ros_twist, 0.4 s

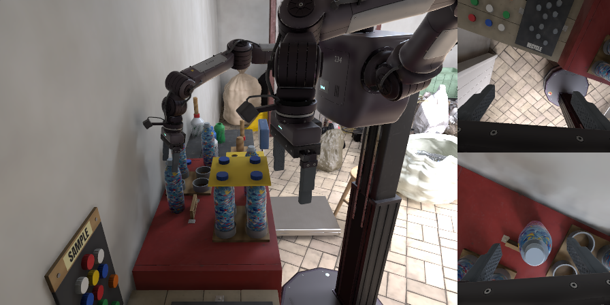R 677 -109 1108, 19 5 -98, 27 -96 0, 94. L 455 429 1309, 0 0 -100, 0 -100 0, 110. Base. Camera 665 882 1602, -18 -88 -43, -97 22 -4

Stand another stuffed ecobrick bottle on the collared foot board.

right_twist: {linear: {x: 0.001, y: -0.003, z: -0.103}, angular: {x: 0.00, y: 0.00, z: 0.00}}
right_gripper: {position: 0.094}
left_twist: {linear: {x: 0.000, y: 0.000, z: 0.000}, angular: {x: 0.00, y: 0.00, z: 0.00}}
left_gripper: {position: 0.110}
cmd_vel: {linear: {x: 0.000, y: 0.000}, angular: {z: 0.000}}
